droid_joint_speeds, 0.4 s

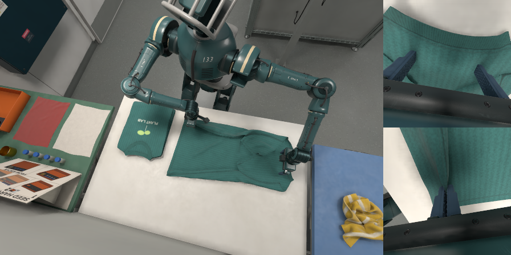R joints 84 2 -110 108 -102 72 4, 286 57 852, 0 1 -100, 97 26 0, 3. L joints 87 100 -120 89 92 -57 -87, 260 602 814, 0 -1 -100, 97 25 0, 110. Torso joints 416. Base. Camera 629 297 1886, -29 -22 -93, -47 88 -6

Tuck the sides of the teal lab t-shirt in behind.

[0.16, 0.04, 0.18, 0.12, 0.19, 0.13, 0.01, 0.99, 0.00, 0.00, 0.00, 0.00, 0.00, 0.00, 0.00, 0.00, 0.000, 0.000, 0.000, 0.000]
